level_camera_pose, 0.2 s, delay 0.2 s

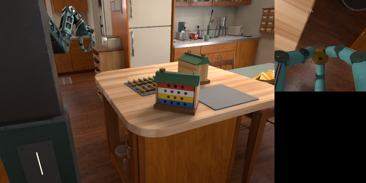R -344 206 1297, 0 100 1, -95 0 -33, 23, tips 0 -19 151, 17 10 151, -17 10 151. Base. Camera 1377, -1 37 93, 100 3 0
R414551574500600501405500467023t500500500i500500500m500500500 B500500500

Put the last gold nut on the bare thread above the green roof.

R414551574500600501405500467008t499513494i482495492m519487488 B545495368
